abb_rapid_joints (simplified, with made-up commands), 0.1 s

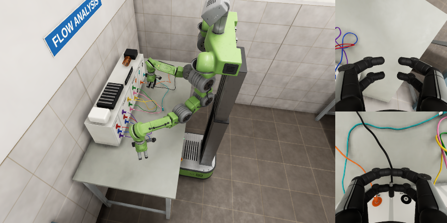R joints -2 -13 49 70 132 130 51, 482 -187 101, 4 -2 -100, 11 99 -1, 0, tips 19 -6 132, 18 5 131, -18 11 129, -18 -11 129. L joints 46 -15 76 50 124 144 11, 374 497 193, 0 0 -100, -40 92 -1, 26, tips 18 21 131, 18 -21 130, -18 -21 131, -18 21 131. Torso joints 847. Base. Camera 125 1012 1284, 11 -62 -78, -98 -18 0
T_ROB_R: MoveAbsJ [-2.0,-13.4,49.0,70.1,132.0,130.1,50.9], v10, fine, tool0;
T_ROB_R: g_MoveTo 0.0;
T_ROB_R: Set_thumb [19.2,-5.7,131.6];
T_ROB_R: Set_index [18.4,5.5,130.7];
T_ROB_R: Set_middle [-18.4,10.6,128.6];
T_ROB_R: Set_ring [-18.4,-11.1,128.6];
T_ROB_L: MoveAbsJ [45.8,-15.2,76.4,49.5,123.6,143.6,11.0], v10, fine, tool0;
T_ROB_L: g_MoveTo 26.1;
T_ROB_L: Set_thumb [18.5,21.1,131.0];
T_ROB_L: Set_index [18.4,-21.0,130.3];
T_ROB_L: Set_middle [-18.4,-21.0,131.0];
T_ROB_L: Set_ring [-18.4,21.1,130.7];
Set_torso [847.5];
Set_base [0.0,0.0,0.0];

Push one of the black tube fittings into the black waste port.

T_ROB_R: MoveAbsJ [-5.8,-5.6,41.0,65.3,138.1,121.2,54.5], v400, fine, tool0;
T_ROB_R: g_MoveTo 0.2;
T_ROB_R: Set_thumb [18.3,20.4,104.9];
T_ROB_R: Set_index [18.4,-30.6,90.0];
T_ROB_R: Set_middle [-18.4,-25.3,95.2];
T_ROB_R: Set_ring [-18.4,24.9,95.3];
T_ROB_L: MoveAbsJ [45.7,-15.1,76.2,49.4,123.6,143.6,11.1], v10, fine, tool0;
T_ROB_L: g_MoveTo 26.0;
T_ROB_L: Set_thumb [18.5,21.0,131.0];
T_ROB_L: Set_index [18.4,-21.5,130.4];
T_ROB_L: Set_middle [-18.4,-21.4,131.0];
T_ROB_L: Set_ring [-18.4,21.4,130.6];
Set_base [0.1,0.0,0.0];
